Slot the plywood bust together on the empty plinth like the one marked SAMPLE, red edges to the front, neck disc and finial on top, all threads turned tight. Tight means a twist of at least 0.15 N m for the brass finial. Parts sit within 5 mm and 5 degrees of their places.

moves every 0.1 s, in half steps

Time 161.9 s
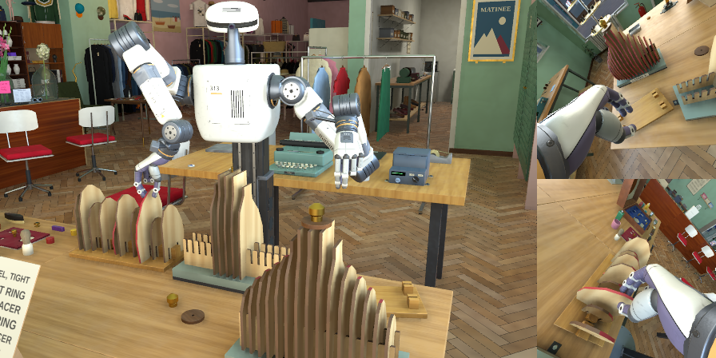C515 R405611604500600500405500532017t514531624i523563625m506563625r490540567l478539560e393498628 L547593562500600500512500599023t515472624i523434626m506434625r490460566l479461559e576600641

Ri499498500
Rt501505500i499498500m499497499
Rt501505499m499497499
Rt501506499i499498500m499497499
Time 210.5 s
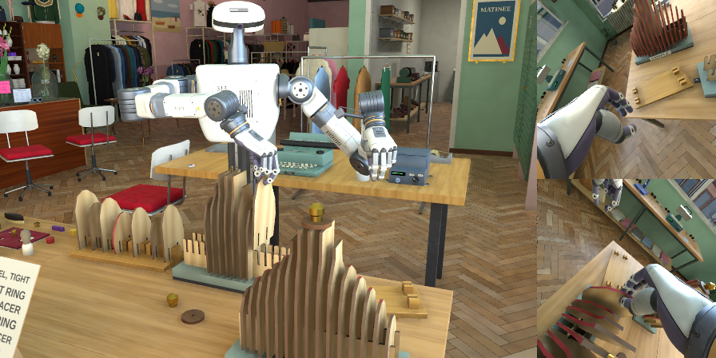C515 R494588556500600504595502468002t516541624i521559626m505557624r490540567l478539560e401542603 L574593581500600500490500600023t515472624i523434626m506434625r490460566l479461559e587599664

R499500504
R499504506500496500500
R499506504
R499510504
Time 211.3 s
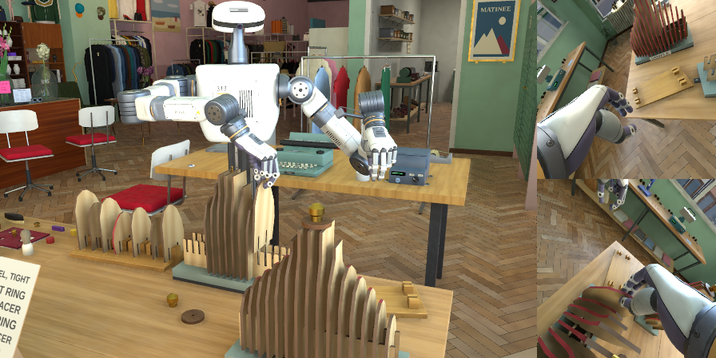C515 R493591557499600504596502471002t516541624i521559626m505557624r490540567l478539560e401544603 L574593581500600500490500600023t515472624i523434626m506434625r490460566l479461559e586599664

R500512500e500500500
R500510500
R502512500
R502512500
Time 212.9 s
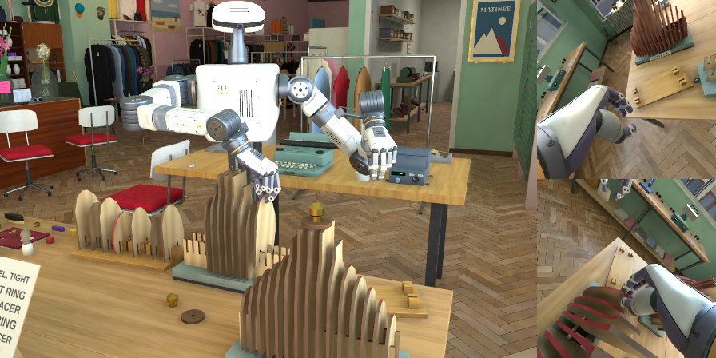C515 R494601556499600504596502471002t516541624i521559626m505557624r490540567l478539560e402549603 L574593581500600500490500600023t515472624i523434626m506434625r490460566l479461559e586599664

R500512500
R500508500
hold
hold
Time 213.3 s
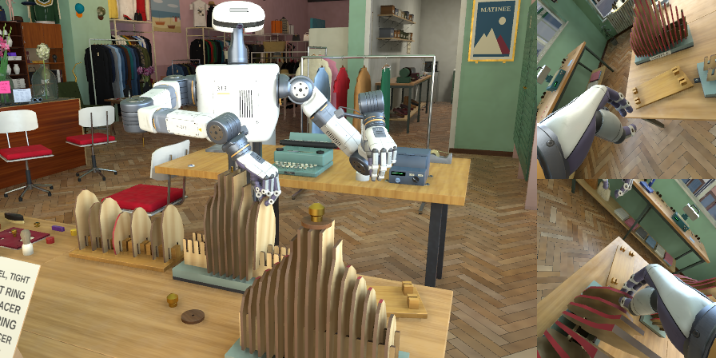C515 R494603556499600504596502471002t516541624i521559626m505557624r490540567l478539560e402550603 L574593581500600500490500600023t515472624i523434626m506434625r490460566l479461559e586599664

hold
R500500500500500502500
R500502500502500509500
R500504498507500518500
R501506496510500524500
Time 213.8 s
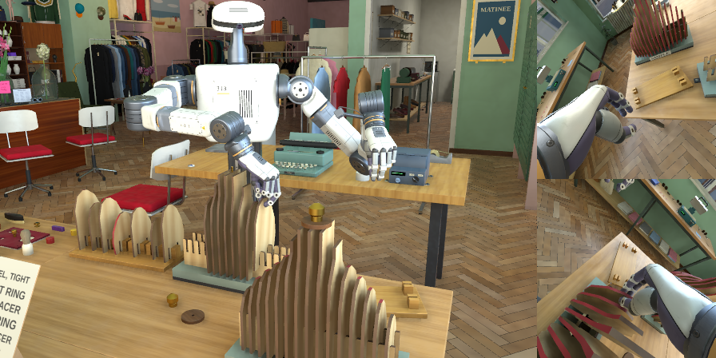C515 R494604556491599507595510471002t516541624i521559626m505557624r490540567l478539560e405549602 L574593581500600500490500600023t515472624i523434626m506434625r490460566l479461559e586599664

R503508496511500528500
R502510498511500530500e566474494
R500510498509502528500
R498510498506502521500
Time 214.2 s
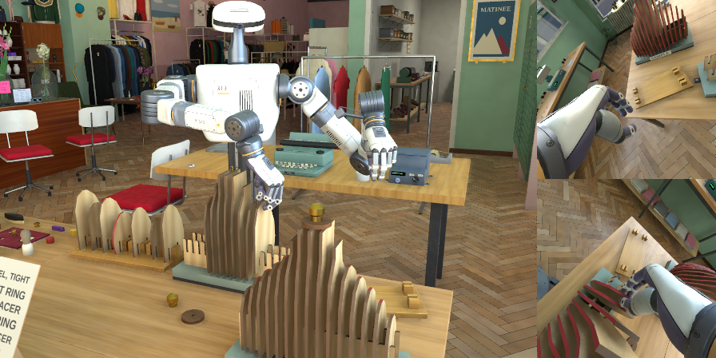C515 R493606556472595514591531472003t515541624i521559626m505557624r490540567l478539560e417544601 L574593581500600500490500600023t515472624i523434626m506434625r490460566l479461559e586599665

R498510500504500511500
R498510500
R500512500500500502500
R500512500500500502500
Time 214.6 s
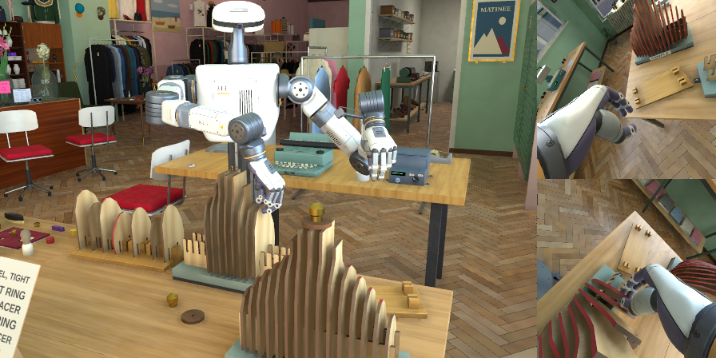C515 R493608556469594515590534472003t515540624i521559626m505557624r490540567l478539560e420545601 L574593581500600500490500600023t515472624i523434626m506434625r490460566l479461559e586599665

R500512502
R500512500
R500512500m500497499
R498512500t499508497
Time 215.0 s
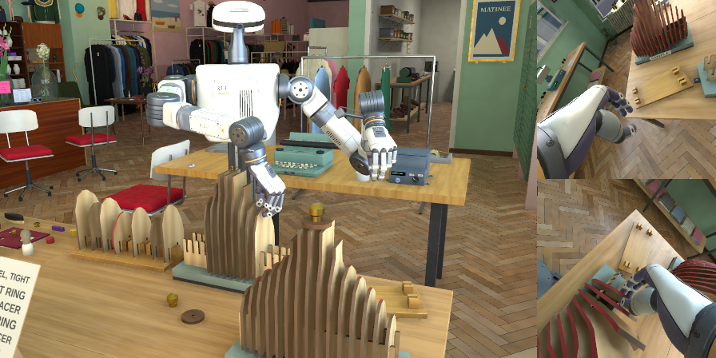C515 R493610556469594515590534472003t515540624i521559626m505557624r490540567l478539560e421546602 L574593581500600500490500600023t515472624i523434626m506434625r490460566l479461559e586599665

R498512500
hold
R500504500
hold
R500502500
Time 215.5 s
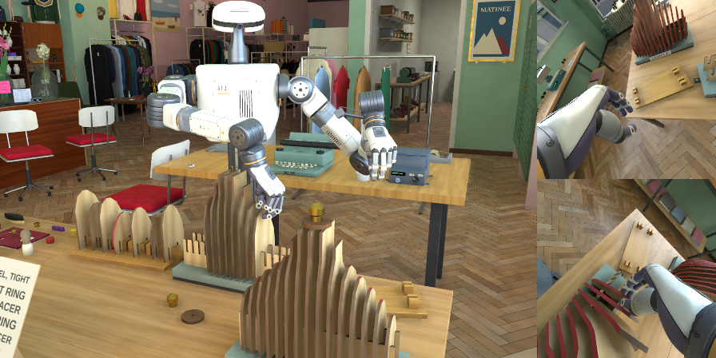C515 R493611556469594515590534472003t515540624i521559626m505557624r490540567l478539560e421547602 L574593581500600500490500600023t515472624i523434626m506434625r490460566l479461559e586599665

hold
Rt499505499i500498500m500498500
Rt500501500i500499500m500499500
R502496498t500498500i500502500m500502500
R502488498t500498500i500503500m500503500
R502474498m500503500
R502458500m500501500
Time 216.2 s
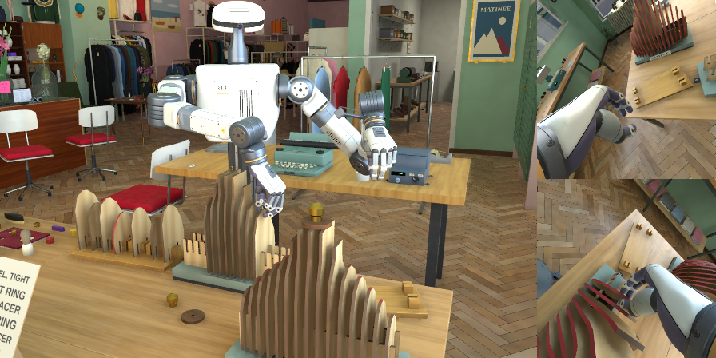C515 R493609556469594515590534472008t515537625i521562626m504559624r490540567l478539560e421546602 L574593581500600500490500600023t515472624i523434626m506434625r490460566l479461559e586599665

R502444502t500496500i500498500m500498500
R499434506i502498500m501499501
R495430515m501500501
R491424529500500498500m501501501
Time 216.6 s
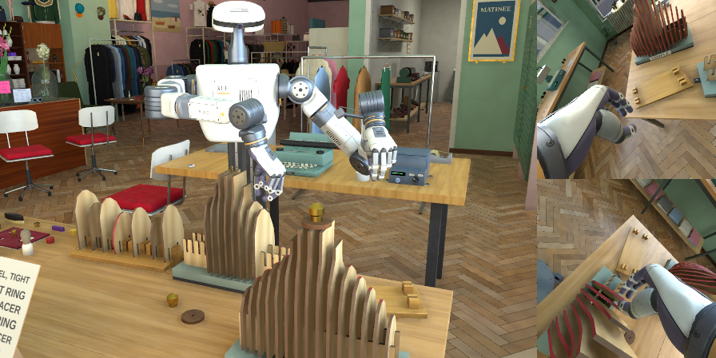C515 R493597557469594515590534472011t515534625i523560626m505559625r490540567l478539560e419540601 L574593581500600500490500600023t515472624i523434626m506434625r490460566l479461559e586599665

R485426548i501500499m501501500
R478432565498500498500
R474438576499500496500e429460507
R470440584
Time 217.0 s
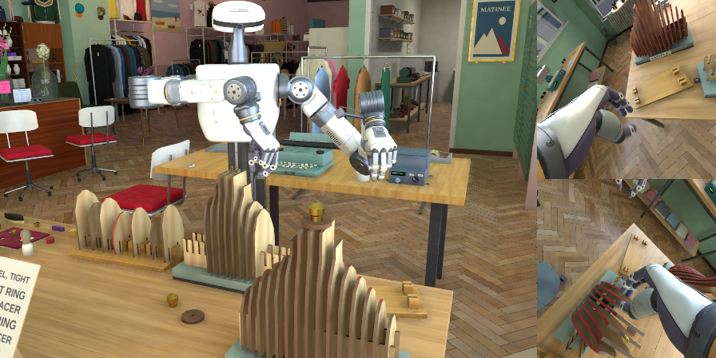C515 R489583569471595513591532472011t515533625i523560625m506560625r490540567l478539560e407532602 L574593581500600500490500600023t515472624i523434626m506434625r490460566l479461559e586599665

R471440588501500496500
R471440590
R471440588501502496500
R470442584501502496500e447462521
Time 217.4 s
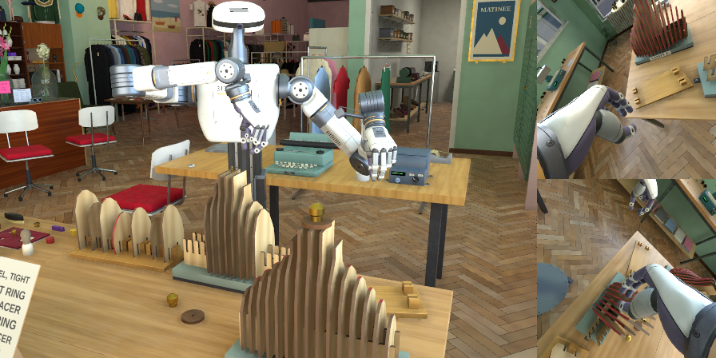C515 R483571587473596513591529471012t515533625i524560625m506560625r490540567l478539560e394525605 L574593581500600500490500600023t515472624i523434626m506434625r490460566l479461559e586600664

R467448579499500496500
R462452572
R456460563500500498500
R450466550501500496500
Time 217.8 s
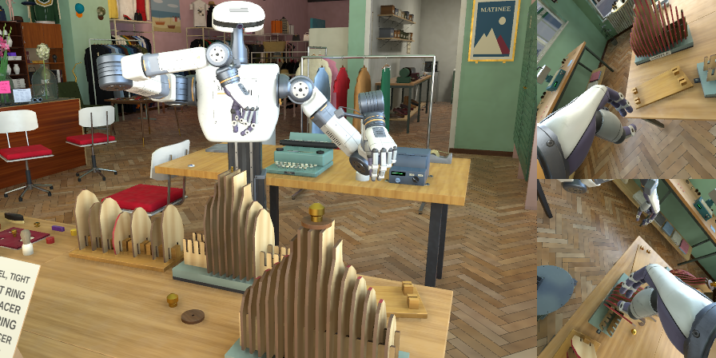C515 R476561601476596511592527471012t515533625i524560625m506560625r490540567l478539560e384519610 L574593581500600500490500600023t515472624i523434626m506434625r490460566l479461559e586599665

R442472540501500496500
R433480530499500496500
R423488520e425502545
R415496511499500496500
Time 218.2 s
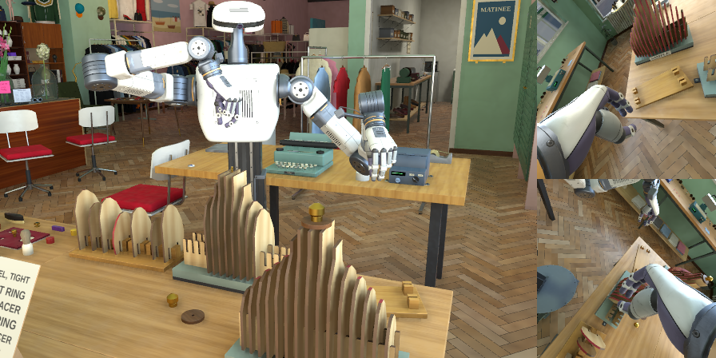C515 R463557608479597510593523471012t515533625i524560625m506560625r490540567l478539560e370520617 L574593581500600500490500600023t515472624i523434626m506434625r490460566l479461559e586599665

R406500503499502496500
R399506496499502496500
R394508492499500496500
R392510490499500496500
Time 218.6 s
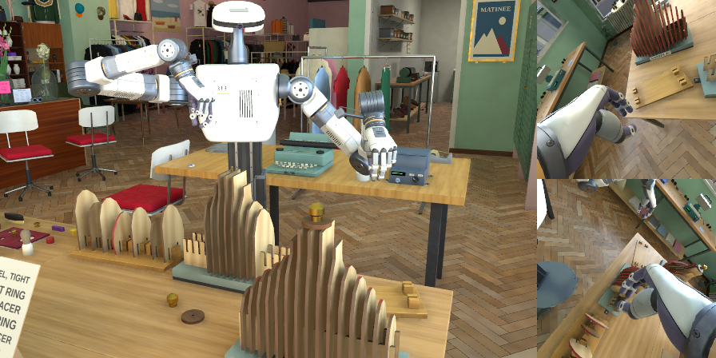C515 R443557608483598509593519469012t515533625i524560625m506560625r490540567l478539560e352526631 L574593581500600500490500600023t515472624i523434626m506434625r490460566l479461559e586599665

R392510490497500495500
R390510490497500495500e438526594
R388510489499500496500
R390510490499500496500
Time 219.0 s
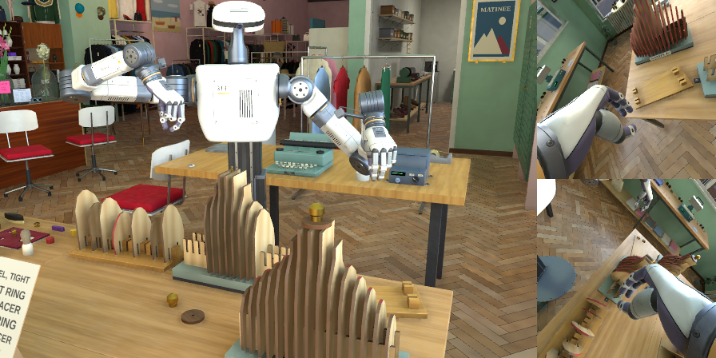C515 R421559606486599507594515469012t515533625i524560625m506560625r490540567l478539560e339532650 L574593581500600500490500600023t515472624i523434626m506434625r490460566l479461559e586599665

R392512490499500496500
R392514492497500495500
R393518496497500495500
R396524503
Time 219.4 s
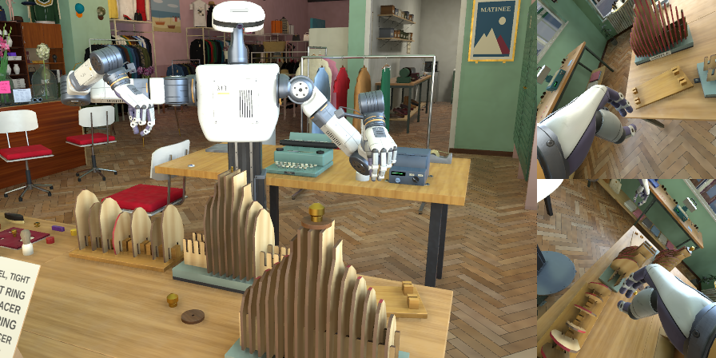C515 R399562604490599505594511469012t515533625i524560625m506560625r490540567l478539560e333537667 L574593581500600500490500600023t515472624i523434626m506434625r490460566l479461559e586599665

R402528510498502498500
R405536517497502495500
R410544526
R414550535499500496500
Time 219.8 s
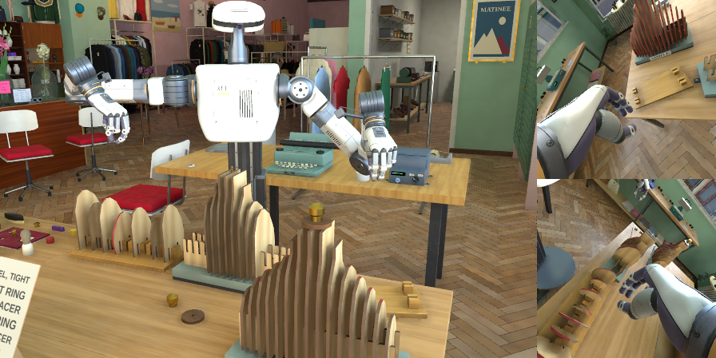C515 R380569607493600504594508468012t515533625i524560625m506560625r490540567l478539560e331538684 L574593581500600500490500600023t515472624i523434626m506434625r490460566l479461559e586599665

R419554540499500496500
R423560545499500496500
R424564547496500497500e507498574
R426566547496500497500e510498567
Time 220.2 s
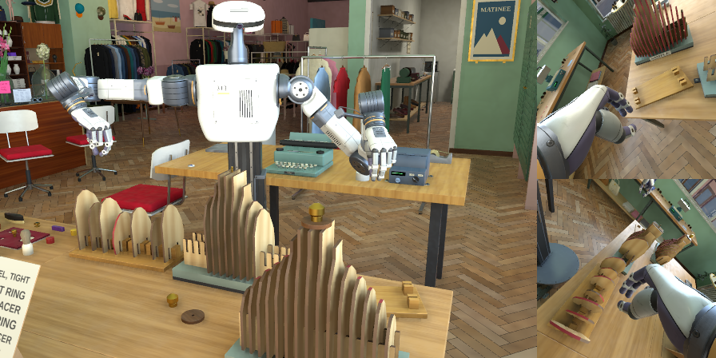C515 R364581616496600502595504468012t515533625i524560625m506560625r490540567l478539560e331537699 L574593581500600500490500600023t515472624i523434626m506434625r490460566l479461559e586599665

R428566550498500498500e511496559
R430566548499500496500e510494545
R437566543e508498532
R449564533498502498500
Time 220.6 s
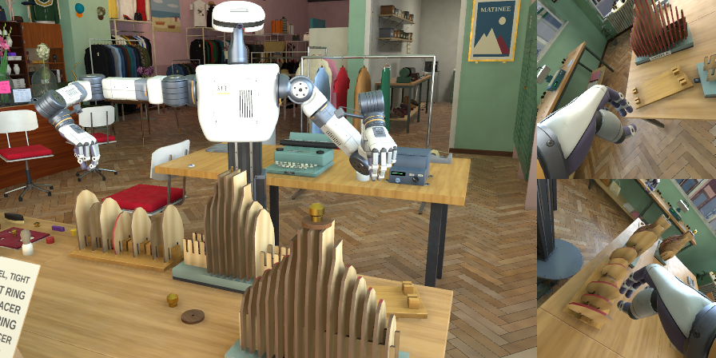C515 R350595626499600501595501468012t515533625i524560625m506560625r490540567l478539560e334536709 L574593581500600500490500600023t515472624i523434626m506434625r490460566l479461559e586599665

R467554524
R481540513500500500500
R493524505
R498512502
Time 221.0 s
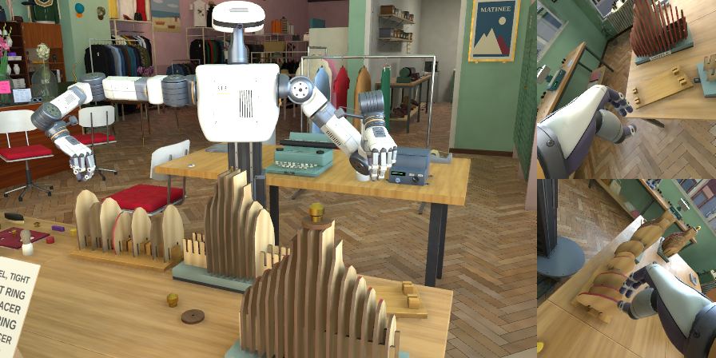C515 R345603629500600501595500467012t515533625i524560625m506560625r490540567l478539560e334536710 L574593581500600500490500600023t515472624i523434626m506434625r490460566l479461559e586599665

hold
R500500500
hold
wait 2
R500518498t500497499i500503500m500504500
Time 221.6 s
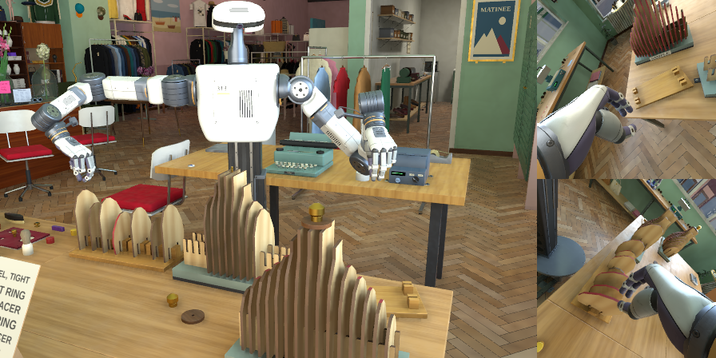C515 R345604629500600501595501467012t515533625i524560625m506560625r490540567l478539560e334536710 L574593581500600500490500600023t515472624i523434626m506434625r490460566l479461559e586599664

R500536498
R500546498498500498500
R500544498t500499500
R500540500
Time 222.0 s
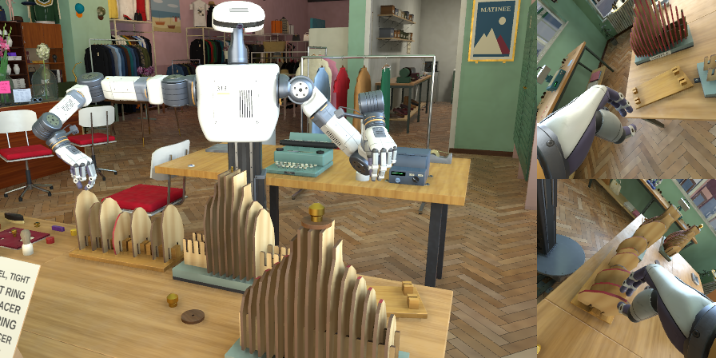C515 R345612628501600500595499467018t515531624i524563625m506564625r490540567l478539560e333537708 L574593581500600500490500600023t515472624i523434626m506434625r490460566l479461559e586599664

R502534502
R500520500
R500508500
hold
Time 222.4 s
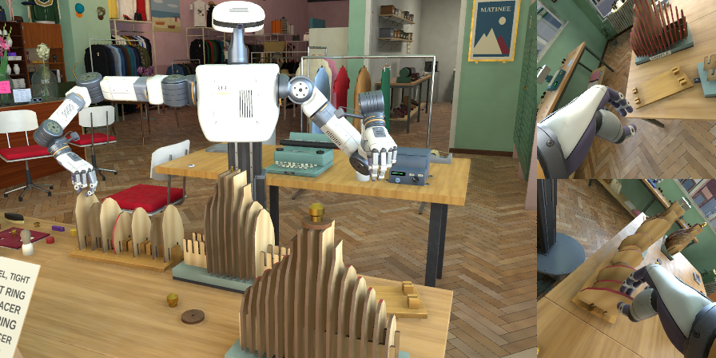C515 R345616628501600500595499467018t515531624i524563625m506564625r490540567l478539560e333537706 L574593581500600500490500600023t515472624i523434626m506434625r490460566l479461559e586599664

hold
R500500500
Rt500502501i499498500m499498500
hold
Rt500503500i499498500m499498500
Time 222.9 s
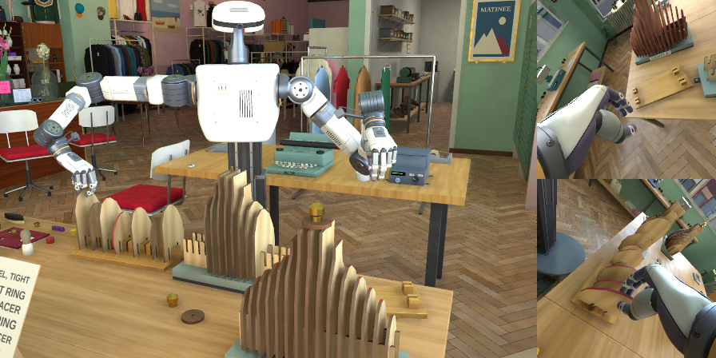C515 R345616629501600500595499467015t515532625i523561625m505562625r490540567l478539560e333537706 L574593581500600500490500600023t515472624i523434626m506434625r490460566l479461559e586599664

Rt500505500i499498500m499497500
Rt500506499i499498500
Rt501505499m499497499
Rt501506499i500498500m499497499
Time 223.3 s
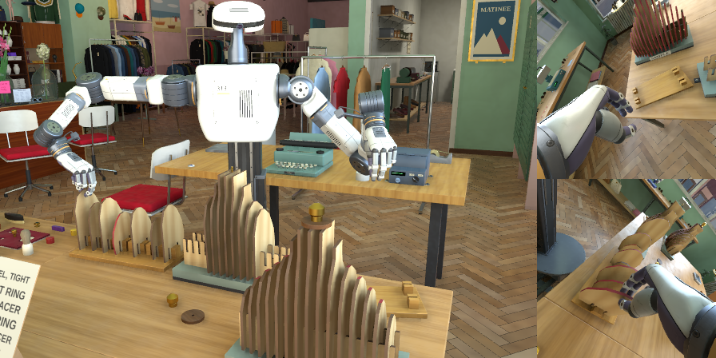C515 R345616629501600500595499467006t515538624i522559625m504559624r490540567l478539560e333537706 L574593581500600500490500600023t515472624i523434626m506434625r490460566l479461559e586599664

Rt501505499i500498500m500497499
Rt501505499i500498500m500497499
Rt501506498i499497499m500497499
Rt500507498i499497499m500497499
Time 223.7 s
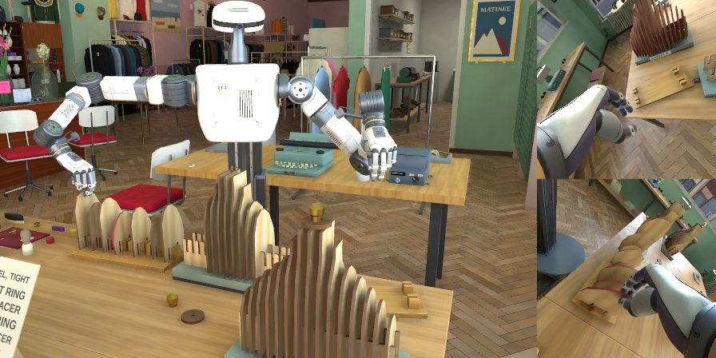C515 R345616629501600500595499467003t516540624i521558625m504558624r490540567l478539560e333537706 L574593581500600500490500600023t515472624i523434626m506434625r490460566l479461559e586599665

Rt500507498
Rt500508498m500497499
Rm500496498
R500494500t499508497
R500488500
